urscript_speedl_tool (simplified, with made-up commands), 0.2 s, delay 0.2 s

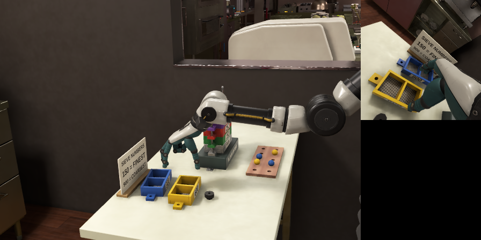R -22 521 1171, -1 100 -1, -96 -1 27, 89, tips 15 -5 124, 24 99 126, 6 98 126, -10 41 65, -22 39 59. Base. Camera 1375, -1 31 95, 100 5 0

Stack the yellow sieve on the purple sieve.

speedl(in_tool([0.017, -0.048, 0.070, 0.02, -0.28, 0.02]), a=5)
rq_move(19)
set_thumb([0.000, 0.000, 0.000])
set_index([0.000, 0.000, 0.000])
set_middle([0.000, 0.000, 0.000])
set_ring([0.000, 0.000, 0.000])
set_little([0.000, 0.000, 0.000])
set_base([0.000, 0.000, 0.00])
